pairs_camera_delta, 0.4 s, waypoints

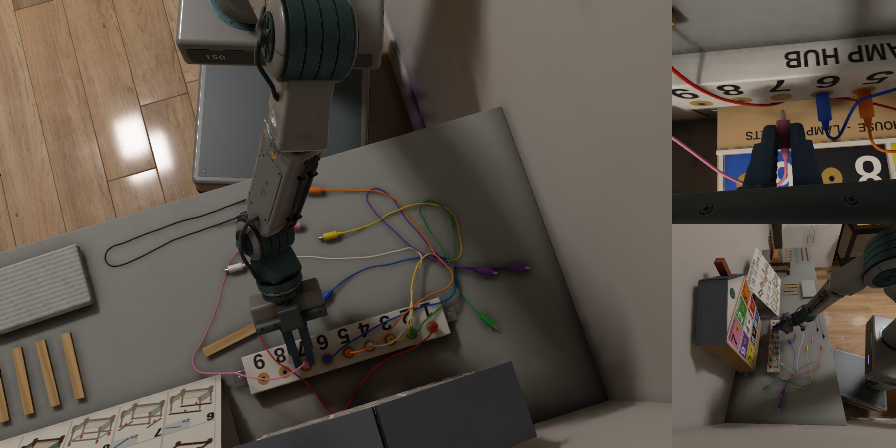R -51 212 1226, 24 90 37, 96 -28 6, 10. Camera 1309, -1 -21 -98

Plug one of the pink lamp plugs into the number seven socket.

position x=+0 y=+5 z=+19 grip=-10
